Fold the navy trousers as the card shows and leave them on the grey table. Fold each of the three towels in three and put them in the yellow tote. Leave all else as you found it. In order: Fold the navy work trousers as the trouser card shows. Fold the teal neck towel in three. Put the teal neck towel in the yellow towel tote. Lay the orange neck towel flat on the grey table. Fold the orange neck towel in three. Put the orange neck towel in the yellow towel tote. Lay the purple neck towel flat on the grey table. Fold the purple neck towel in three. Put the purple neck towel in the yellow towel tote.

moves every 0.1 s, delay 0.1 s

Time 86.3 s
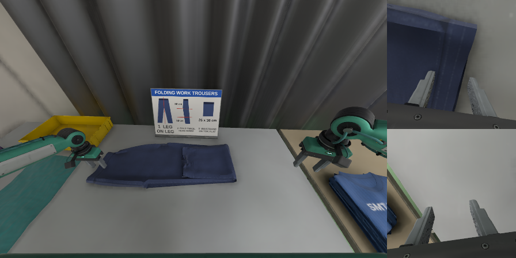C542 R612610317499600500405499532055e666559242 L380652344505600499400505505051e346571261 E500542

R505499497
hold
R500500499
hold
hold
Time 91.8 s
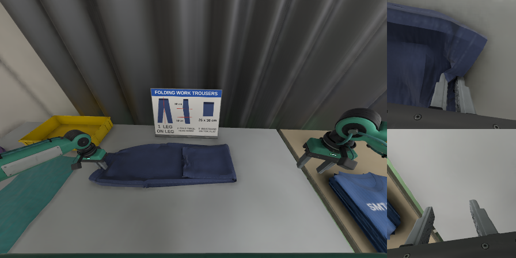C542 R613610316499600500405499532055e667559240 L385654344505600499400505505006e347572262 E500542

L515482499
L518477500500499500500
L520475499500499501500
L522475499
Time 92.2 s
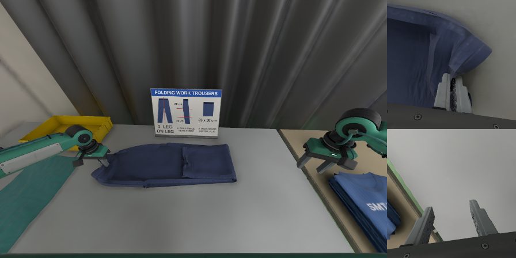C542 R613610316499600500405499532055e667559240 L392646344505600500400505504006e347571264 E500542

L523475500500500501500
L524475499500499501500
L525474499500499501500
L525475499
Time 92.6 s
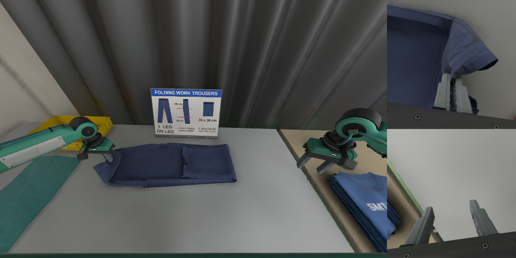C542 R613610316499600500405499532055e667559240 L404634344503600500400503503006e349570268 E500542

L525476500500500501500
L525476500
L525476499500499501500e508494519
L525476499500499501500
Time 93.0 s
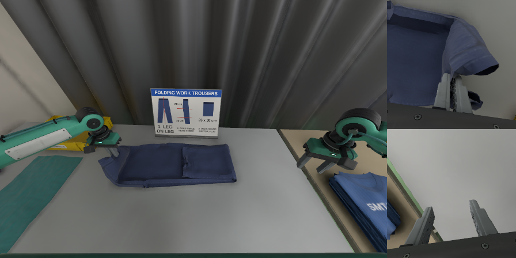C542 R613610316499600500405499532055e666559240 L415623344501600500400501502006e351568275 E500542

L525476499500499501500
L526476499500499501500
L526476500500500502500
L525476500500500502500
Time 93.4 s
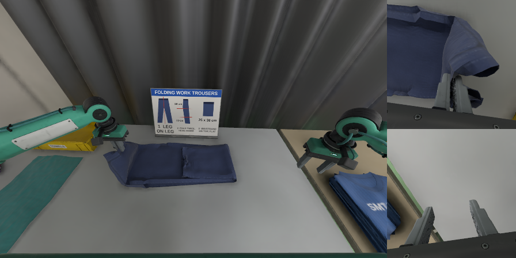C542 R613610316499600500405499532055e666559240 L424614344499600500400499501006e356566284 E500542

L525477500500499502500
L525477499
L525477499500499501500
L526477499500499502500
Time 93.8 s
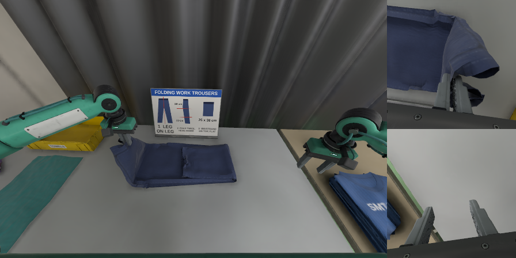C542 R613610316499600500405499532055e666559240 L435605344497600500400497500006e362564294 E500542

Re500500501 L526477500e520487524
Re500500501 L525478499500500502500e518478521
L524479499500499502500e518475519
L521482499e516477515
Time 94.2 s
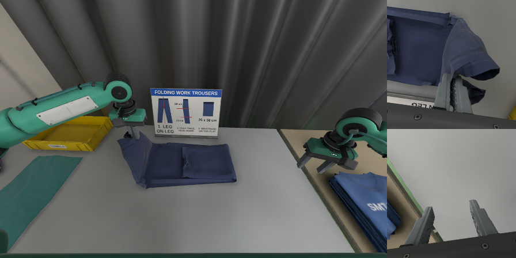C542 R613610316499600500405499532055e666559240 L447595344493600500400493500006e370556303 E500542

L518484499500500501500e514478512
L514487499500500501500e512485510
L511490500e512490509
L508493499e509496507
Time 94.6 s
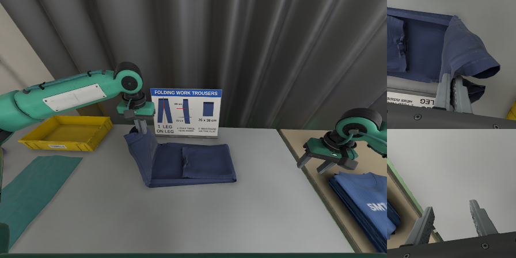C542 R613610316499600500405499532055e666559240 L454589345492600500400492499006e375549307 E500542

L505494499500499500500
hold
hold
hold
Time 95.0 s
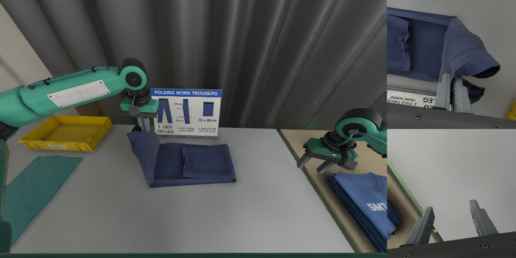C542 R613610316499600500405499532055e666559240 L456588345492600500400492498006e377548308 E500542

hold
hold
L498499498
hold
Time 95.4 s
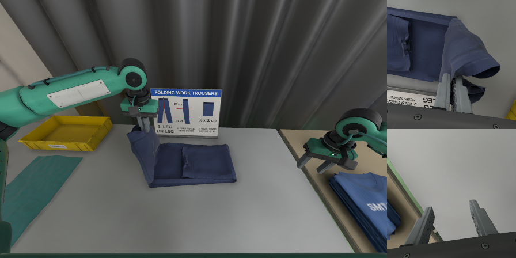C542 R613610316499600500405499532055e666559240 L456588345492600500400492498006e377548308 E500542

hold
hold
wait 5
B500499500
B500491500
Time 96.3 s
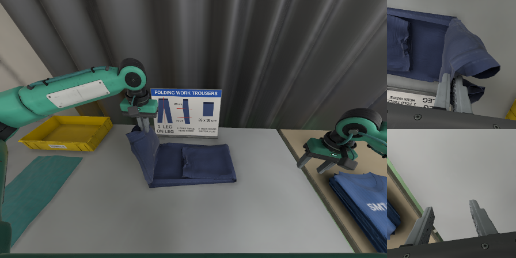C542 R613610316499600500405499532055e666559240 L456588345492600500400492498006e377548308 E500542

B500476500
R502500499500501500500 B501461501
L507498499 B501451501
B501447500
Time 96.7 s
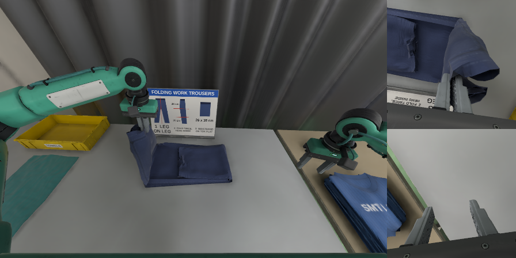C542 R614610316500600500406500533055e671559240 L457588345492600500400492498006e381548309 E500542

B501451500
B501462501
R495497499 B500476500
hold
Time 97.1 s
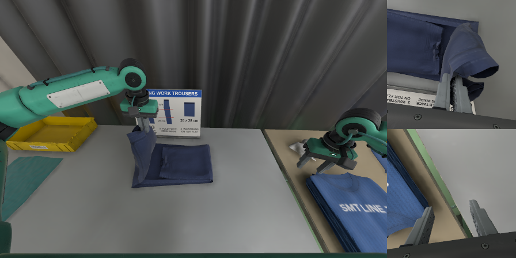C542 R612611316499600500406499533055e665559240 L455588345491600500400491498006e375548308 E500542

hold
hold
hold
hold
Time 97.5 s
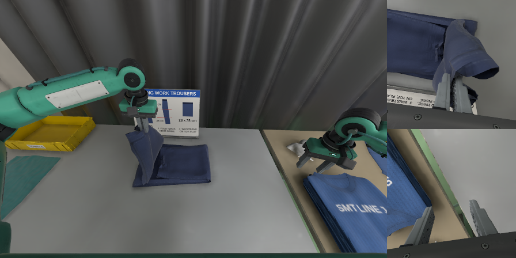C542 R613610316500600500406500533055e667559240 L456588345492600500400492498006e377548308 E500542

hold
hold
hold
hold
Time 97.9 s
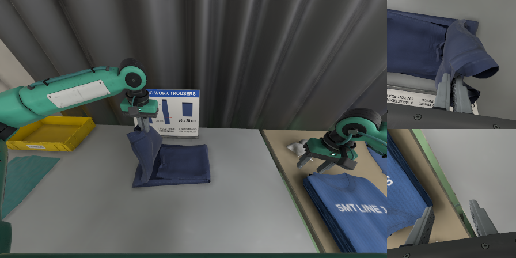C542 R613610316500600500406500533055e666559240 L456588345492600500400492498006e376548308 E500542

hold
hold
hold
hold
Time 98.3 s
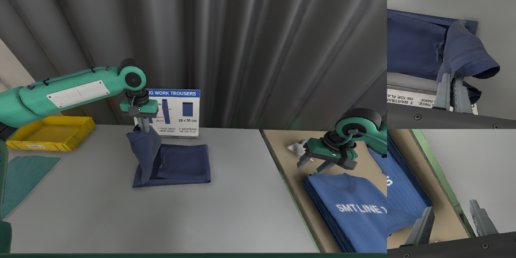C542 R613610316500600500406500533055e666559240 L456588345492600500400492498006e376548308 E500542

hold
hold
hold
hold
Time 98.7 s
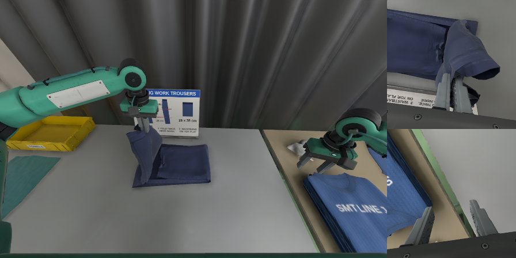C542 R613610316500600500406500533055e666559240 L456588345492600500400492498006e377548308 E500542

hold
hold
hold
hold
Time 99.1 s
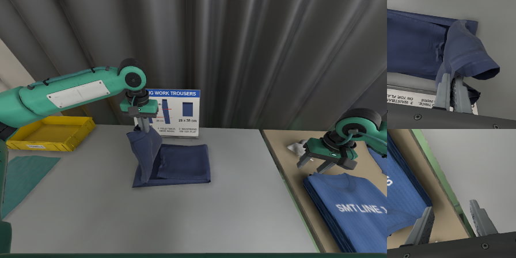C542 R613610316500600500406500533055e666559240 L456588345492600500400492498006e376548308 E500542

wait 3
L502499499
L505499499500500501500e506493504
L508499499500500502500e508487505
L510499499500500502500e510487506
L514500499500500502500
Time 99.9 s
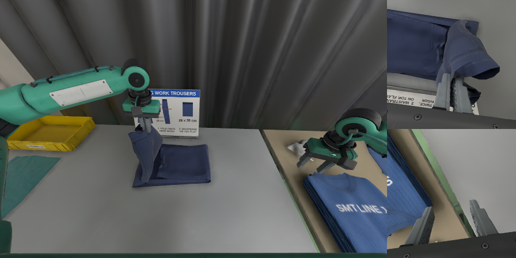C542 R613610316500600500406500533055e666559240 L459588345489599500401489498006e380544310 E500542

L517500500500500503500
L521501500500500504500e525488515
L524502500500500504500e527481514
L526503499501500505500e530485515
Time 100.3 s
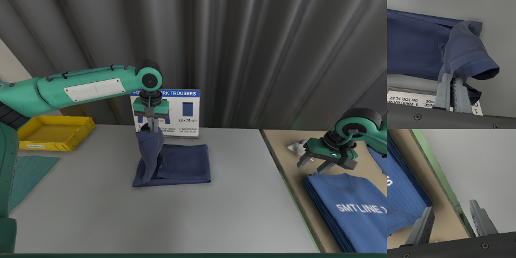C542 R613610316500600500406500533055e666558240 L467589345485599499401485498006e389539316 E500542

L527504499501500505500e534493517
L526505500500500505500e534496516
L525506500500500505500e534490513
L525509499500500505500e534485510
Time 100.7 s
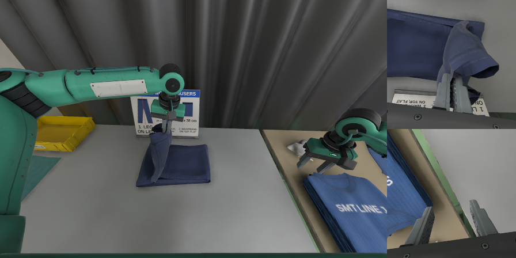C542 R613610316500600500406500533055e666559240 L479591345477597499403477498006e403535322 E500542

L525510499500501505500e535490510
L524512500500500505500
L523515500500500504500
L522518500500500504500
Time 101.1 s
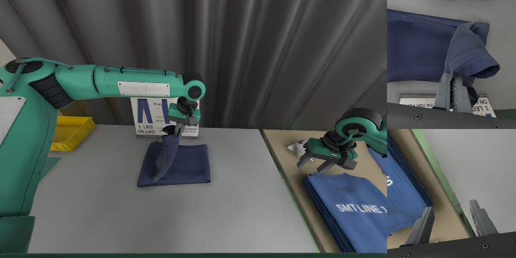C542 R613610316500600500406500533055e666559240 L490597346469595499405469498006e418534327 E500542

L522520499501500505500
L522521498501500505500
L521522499500500505500
L520522500500500504500
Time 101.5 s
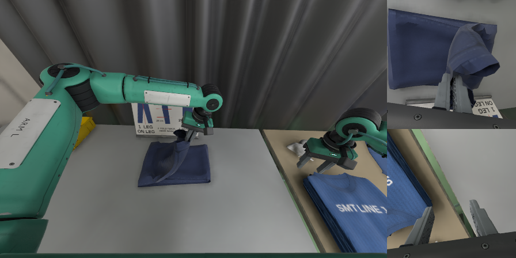C542 R613610316500600500406500533055e666559240 L499606346462593499407462498006e432539330 E500542

L519523500500500504500
L518522499500500505500
L517522499500500505500e531511501
L516522499501501505500
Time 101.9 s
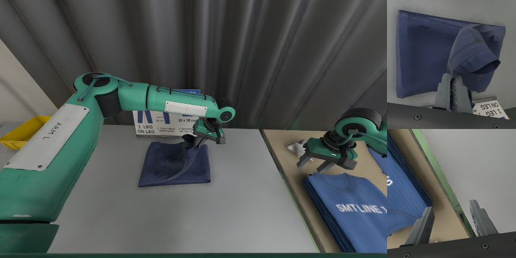C542 R613610316500600500406500533055e666559240 L509617346454589499411454498006e445544331 E500542

L516522500501501504500
L516523500500500504500
L515524500500500504500
L514524499500500505500
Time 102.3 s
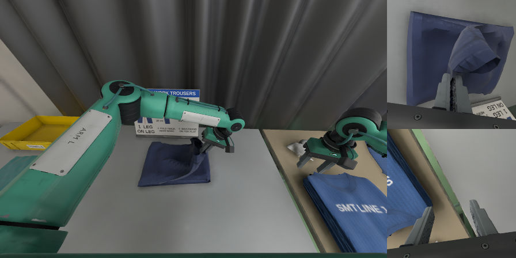C542 R613610316500600500406500533055e666559240 L515626347449586499414449499006e457551331 E500542

L513524499500500505500
L512523499501500504500
L511522499501500503500
L509520500500500503500
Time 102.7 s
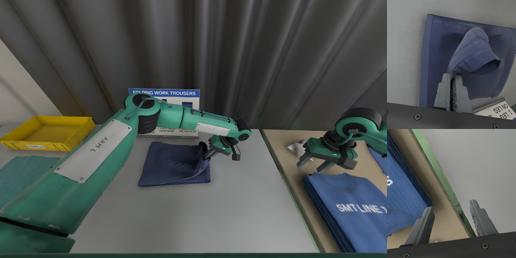C542 R612610316500600500406500533055e666559240 L521637347443582499418443498006e468560329 E500542

L507517500500500503500e520512493
L505513499
L504509499501501501500
L502507499500501501500
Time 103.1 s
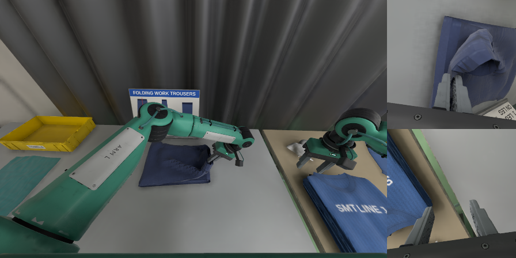C542 R612611316500600500406500533055e666559240 L524645347440580499420440498006e474565327 E500542

L501505499500500501500
hold
hold
hold
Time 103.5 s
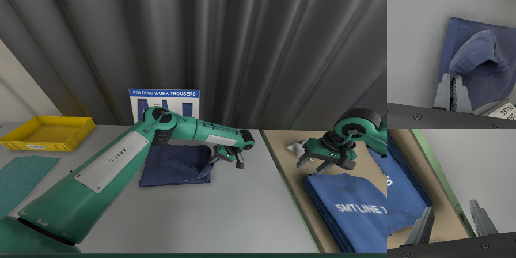C542 R612611316500600500406500533055e666559240 L525647347439579499421439499006e475566326 E500542

hold
L500499499
hold
L500498499
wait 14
L501501499500500500512
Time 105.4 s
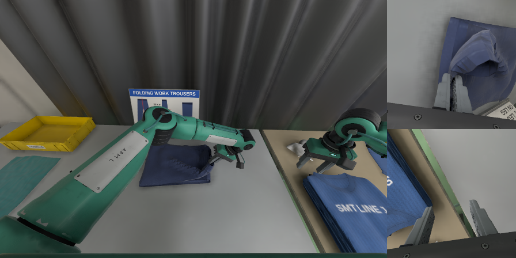C542 R612611316500600500406500533055e666559240 L525647347439579499421439499006e476566326 E500542

L503502499500500500528
L503502499
L502500500
L504498500
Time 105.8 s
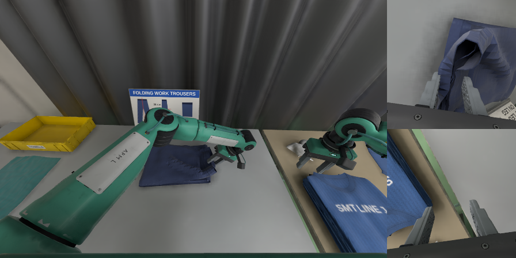C542 R612611316500600500406500533055e665559240 L526648347439579499421439499034e477567325 E500542

L507497499
L510494499
L512490499
L514484499
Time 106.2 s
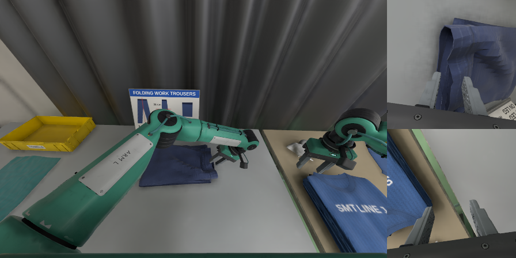C542 R612611316500600500406500533055e666559240 L530646347439579499421439499034e481567324 E500542

L515479499500500499500e512500495
L508476499500500495500e496497503
L499475498500500490500
L490474498501500487500
